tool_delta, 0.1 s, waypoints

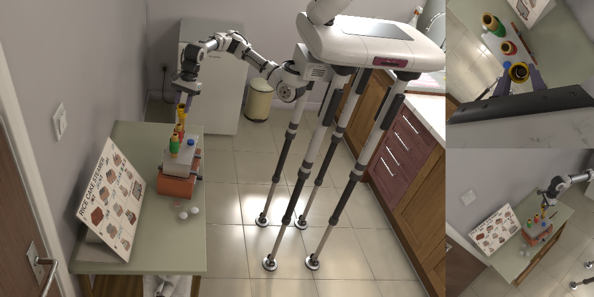R -77 768 1195, -14 95 -27, -89 0 45, 36. Base. Camera 1113, 8 62 78, 99 -12 0

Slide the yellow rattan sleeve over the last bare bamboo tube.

R494501504500516499499 B500500500
